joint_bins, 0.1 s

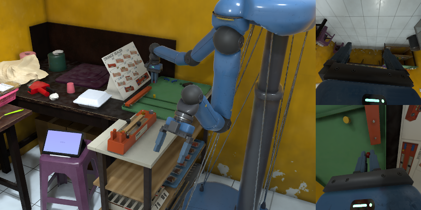R joints 31 36 57 0 -93 69, 560 -509 80, 0 0 -100, 98 -18 0, 13. L joints 66 -7 145 0 -104 0, 227 543 258, 23 52 -82, -91 41 0, 94. Torso joints 681. Base. Camera 35 1485 932, 22 -87 -45, -97 -25 2

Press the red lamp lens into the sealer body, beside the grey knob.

122 128 141 128 116 134 0 128 128 128 128 128 128 255 128 128 128 128
